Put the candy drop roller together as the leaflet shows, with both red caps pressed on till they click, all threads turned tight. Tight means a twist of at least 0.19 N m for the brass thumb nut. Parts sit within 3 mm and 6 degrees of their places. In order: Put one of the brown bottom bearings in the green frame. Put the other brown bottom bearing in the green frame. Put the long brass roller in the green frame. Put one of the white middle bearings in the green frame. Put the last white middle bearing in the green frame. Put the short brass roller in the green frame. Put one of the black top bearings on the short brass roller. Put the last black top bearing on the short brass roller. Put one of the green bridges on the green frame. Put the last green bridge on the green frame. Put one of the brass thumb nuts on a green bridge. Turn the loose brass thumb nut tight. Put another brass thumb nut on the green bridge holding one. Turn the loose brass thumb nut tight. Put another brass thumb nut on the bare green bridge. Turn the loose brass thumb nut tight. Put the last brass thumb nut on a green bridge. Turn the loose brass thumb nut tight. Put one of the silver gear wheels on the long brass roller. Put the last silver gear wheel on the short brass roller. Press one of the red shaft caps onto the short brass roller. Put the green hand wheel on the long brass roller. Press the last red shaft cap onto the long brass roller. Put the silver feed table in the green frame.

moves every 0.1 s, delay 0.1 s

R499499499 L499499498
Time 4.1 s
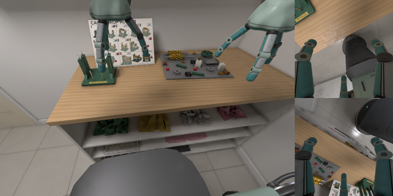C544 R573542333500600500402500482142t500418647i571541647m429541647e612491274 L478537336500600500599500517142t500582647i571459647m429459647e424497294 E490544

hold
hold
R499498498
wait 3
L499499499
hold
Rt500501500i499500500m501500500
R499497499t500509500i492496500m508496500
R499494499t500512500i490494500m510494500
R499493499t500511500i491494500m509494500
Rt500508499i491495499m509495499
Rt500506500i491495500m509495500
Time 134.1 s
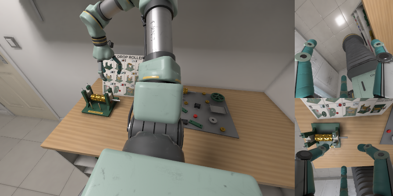C542 R451578386502600504575501434090t500446647i545526647m455526647e509493352 L394537245500600500518500598142t500582647i571459647m429459647e415497181 E420542

R566519518t500488499i510506499
R566518517
R567518517500501500500
R567518518t500501500
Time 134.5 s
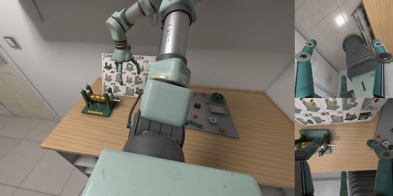C542 R472584392501600503575501434129t500427647i563536647m438536647e524496352 L393537245500600500518500598142t500582647i571459647m429459647e415497180 E420542

R567518518t500501500
R567518519500501500500
R566518518
R566518518
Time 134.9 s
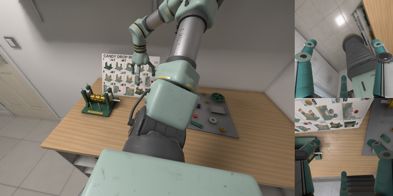C542 R493591398501600502574501433129t500427647i563536647m437536647e536500350 L393537245500600500518500598142t500582647i571459647m429459647e414497180 E420542

R566518518500501500500
R567518518
R567519518499501500500
R566519518
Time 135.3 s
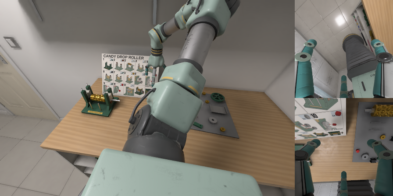C542 R517598405500600502573501432129t500427647i563536647m437536647e548507349 L393537245500600500518500598142t500582647i571459647m429459647e414497180 E420542

R566519518
R566518518
R566518518500501500500
R565519517
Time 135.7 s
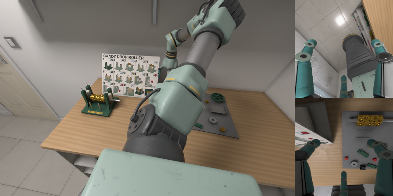C542 R535604411500600501573501432129t500427647i563536647m437536647e552512350 L393537245500600500518500598142t500582647i571459647m429459647e414497180 E420542

R562526516500501500500
R555532514
R539537510
R523534506
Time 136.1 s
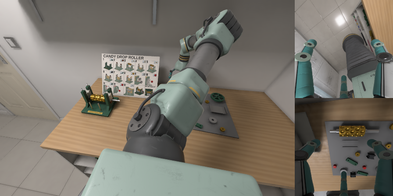C542 R557613417499600500572501431129t500427647i563536647m437536647e557527353 L393537245500600500518500598142t500582647i571459647m429459647e414497180 E420542

R509523502
R503511500
hold
R501499498
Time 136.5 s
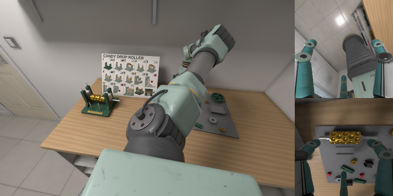C542 R560621419499600500572501431129t500427647i563536647m437536647e558531354 L393537245500600500518500598142t500582647i571459647m429459647e414497180 E420542

hold
hold
hold
hold
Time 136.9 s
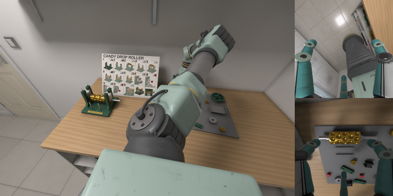C542 R561621419500600500573501431129t500427647i563536647m437536647e558531355 L393537245500600500518500598142t500582647i571459647m429459647e414497180 E420542

hold
hold
R502507498500501500500
R503516498
R503523499
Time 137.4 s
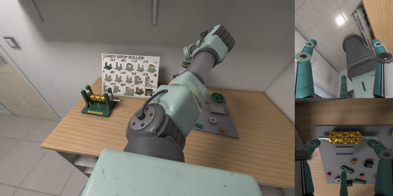C542 R561621419500600500572501431129t500427647i563536647m437536647e558531355 L393537245500600500518500598142t500582647i571459647m429459647e414497180 E420542

R502523499
R501522499
R501519498
R501513499
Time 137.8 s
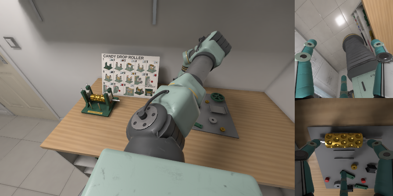C542 R561629418500600500572500430129t500427647i563536647m437536647e558536356 L393537245500600500518500598142t500582647i571459647m429459647e414497180 E420542

hold
hold
Rt500504500i496498500m503499500
Rt500512500i489494500m510495500
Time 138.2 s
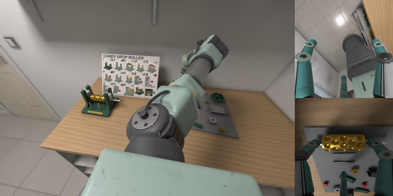C542 R561633419500600500572500430129t500427647i563536646m438536647e557539357 L393537245500600500518500598142t500582647i571459647m429459647e414497180 E420542

hold
Rt500509500i489494500m509494500
Rt500495500i500499500m509494499
Ri500499501m509494500
